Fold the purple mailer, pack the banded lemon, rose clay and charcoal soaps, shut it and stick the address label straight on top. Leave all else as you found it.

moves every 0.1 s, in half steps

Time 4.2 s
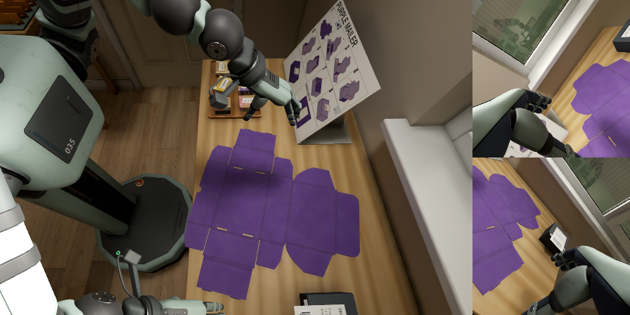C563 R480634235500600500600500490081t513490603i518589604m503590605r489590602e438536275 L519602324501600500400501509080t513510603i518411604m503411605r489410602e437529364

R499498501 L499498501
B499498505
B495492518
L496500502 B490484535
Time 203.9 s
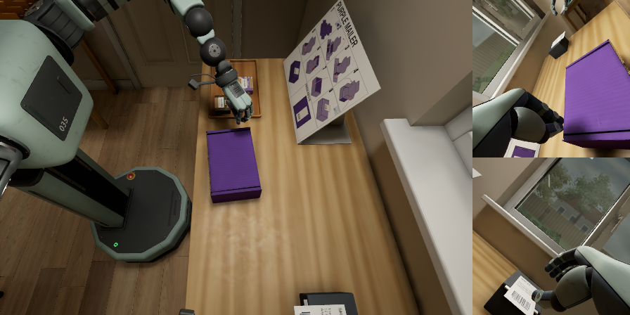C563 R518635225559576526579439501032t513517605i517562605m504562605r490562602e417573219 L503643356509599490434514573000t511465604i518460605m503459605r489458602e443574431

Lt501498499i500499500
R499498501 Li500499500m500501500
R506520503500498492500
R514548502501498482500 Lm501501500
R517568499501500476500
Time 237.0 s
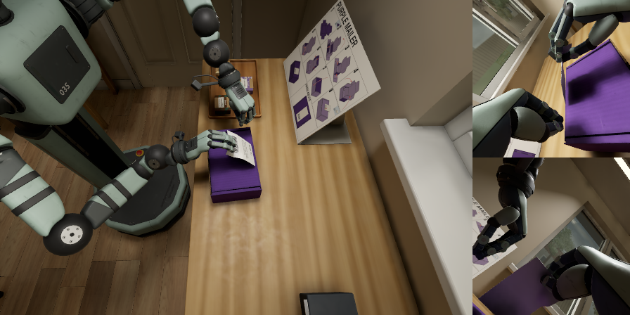C563 R496638328593537505537407505000t515540601i519546605m504548606r489543602e404639272 L505644354509599489435514575000t512465604i518457606m504459605r489458602e459569437

R474522498500500497500 L504500479500498500500
R473522497500500497500 L508502450
R474524495501500496500 L511504436
R477526495501500496500e479518505 L511506439
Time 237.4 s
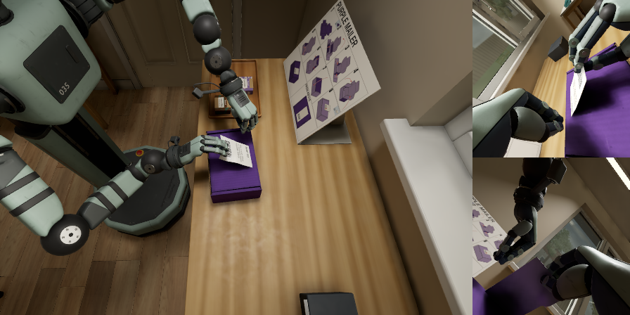C563 R491643328593535506535406504000t515540601i519546605m504548606r489543602e401641272 L507644346509599489434514574000t512465604i518457606m504459605r489458602e460570428

R479526496500500494500 L506506450
R479526499500500494500 L499508460e509520459
R483522501 L496512466
R486516500501500496500t503512494i498486493 L496516469
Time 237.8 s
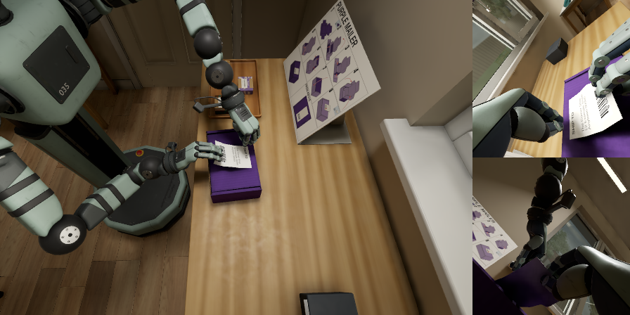C563 R487648327595532506532405504000t515540601i519546605m504548606r489543602e397645273 L508647337509599489434514574000t512465604i518457606m504459605r489458602e462573419

R489508500 L496520475
L494524480
L495516490
hold
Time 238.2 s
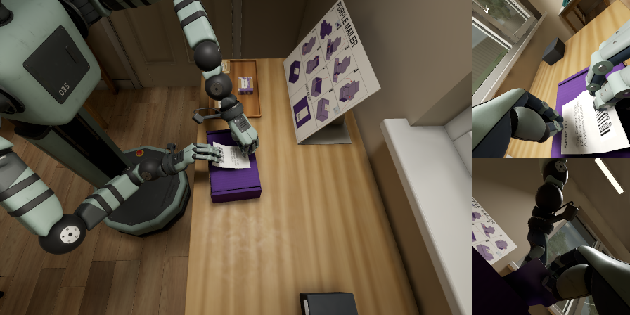C563 R486649327595531506530405504000t515540601i519546605m504548606r489543602e397645273 L507651332509599489434514574000t512465604i518457606m504459605r489458602e463576414

L497500503
hold
hold
hold
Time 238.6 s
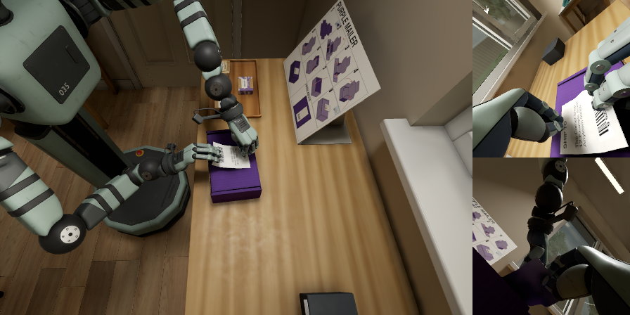C563 R486649327595531506530405504000t515540601i519546605m504548606r489543602e397645273 L507651332509599489434514574000t512465604i518457606m504459605r489458602e463576415

L496502502
L489512500
L486522500
L490528499
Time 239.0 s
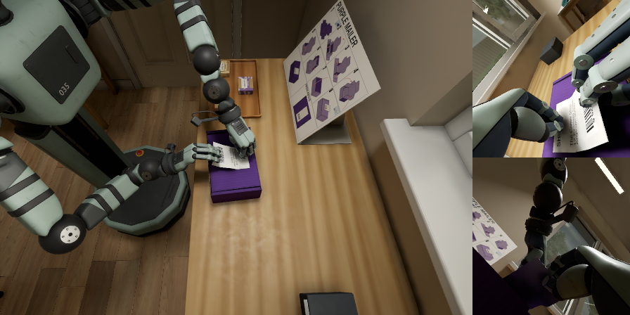C563 R486649327595531506530405504000t515540601i519546605m504548606r489543602e397645273 L505654332509599489434514574000t512464604i518457606m504459605r489458602e463577414

L494526500
Rt503513494i498485493m500496498 L496524502t502486494i499509496m500504498
Rt504516492i498484492m500495498 L497522500t505473485i498517491m501508495
Rt504518490i497483491m500494497 L499518501t507465476i497522487m501512493
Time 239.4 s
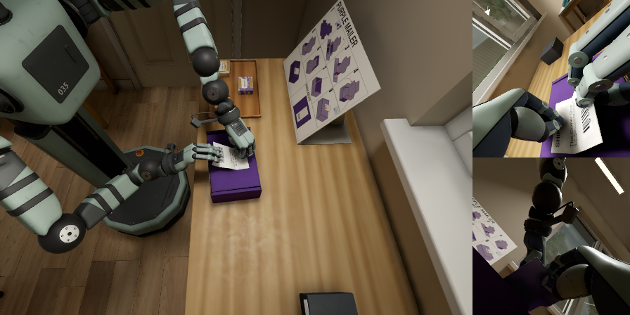C563 R486649327595531506531405504000t515540601i518546605m503548606r489543602e397645273 L505655332510599488434515574000t512460602i518460605m505460604r489458602e463578414

Ri497482491 L496514502
Ri499483492 L496514504t506469478m499510495
Lt507469479
hold
